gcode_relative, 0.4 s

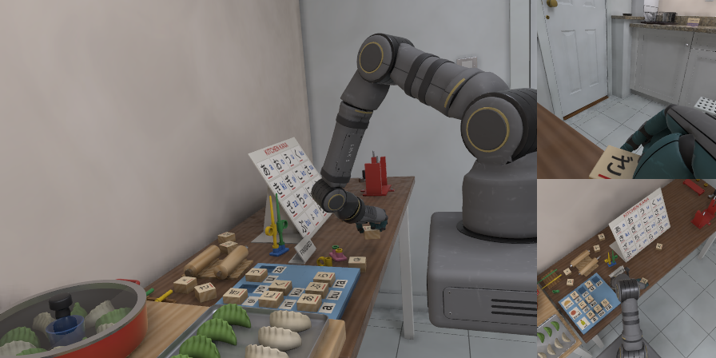R 326 -349 56, 19 -65 -74, -96 -28 1, 21, tips 13 15 104, 12 60 105, 5 37 58. Base. Camera 153 733 404, 37 -91 -18, -93 -36 -10

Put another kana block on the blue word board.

G91 G1 X-2.4 Y5.3 Z10.3 A0.1 B0.0 C16.2 S6.5
M100 (thumb) 0.0 -1.2 0.1
M100 (middle) 0.1 0.1 -3.0
